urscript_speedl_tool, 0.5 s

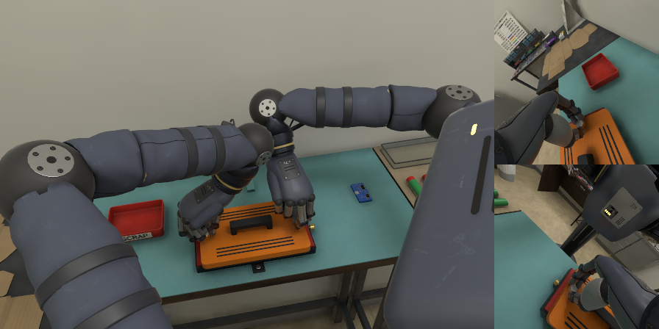R 64 556 485, 0 100 0, 33 1 -95, 10, tips 15 33 125, 24 58 125, 6 59 126, -10 43 56, -22 41 51. L -120 557 456, 0 100 1, 95 0 30, 9, tips 14 -34 124, 24 -58 125, 6 -58 125, -10 -43 56, -22 -41 51. Base. Camera 608, -4 65 76, 100 6 0

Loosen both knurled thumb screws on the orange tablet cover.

speedl(in_tool([-0.001, 0.000, 0.001, 0.00, 0.00, 0.67]), a=5) # right
rq_move(195) # right
set_thumb([0.005, -0.025, 0.004]) # right
set_index([0.002, 0.021, 0.003]) # right
set_middle([0.000, 0.022, 0.003]) # right
set_ring([0.000, -0.003, 0.004]) # right
set_little([-0.001, -0.002, 0.002]) # right
speedl(in_tool([0.000, 0.001, -0.001, 0.00, 0.00, 0.67]), a=5) # left
rq_move(194) # left
set_thumb([-0.005, 0.031, 0.004]) # left
set_index([0.002, -0.026, 0.002]) # left
set_middle([0.000, -0.023, 0.003]) # left
set_ring([0.000, 0.003, 0.005]) # left
set_little([-0.001, 0.000, 0.002]) # left
set_base([0.000, 0.000, 0.000])
